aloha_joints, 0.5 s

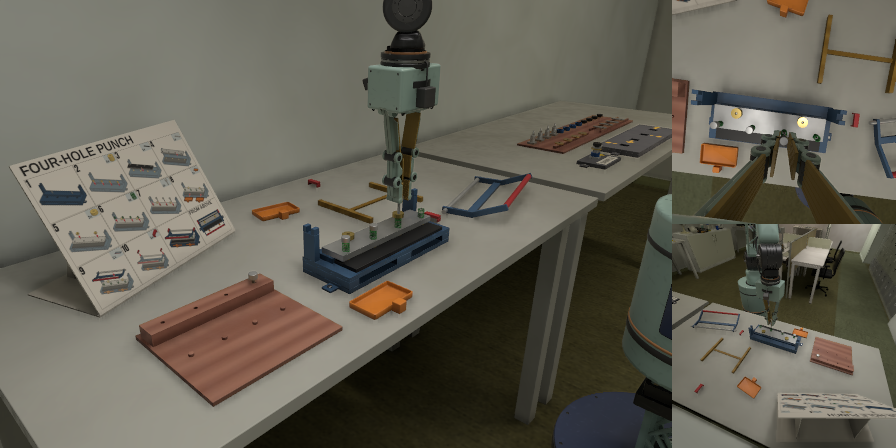R joints 54 27 119 0 34 37, 407 -510 139, 0 0 -100, -100 0 0, 15. Torso joints 37. Base. Camera 1210 102 486, -66 -65 -39, -70 71 0
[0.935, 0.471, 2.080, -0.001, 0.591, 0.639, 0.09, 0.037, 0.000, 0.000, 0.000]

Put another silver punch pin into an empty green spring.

[0.936, 0.487, 2.089, 0.001, 0.566, 0.636, 0.06, 0.037, 0.000, 0.000, 0.000]
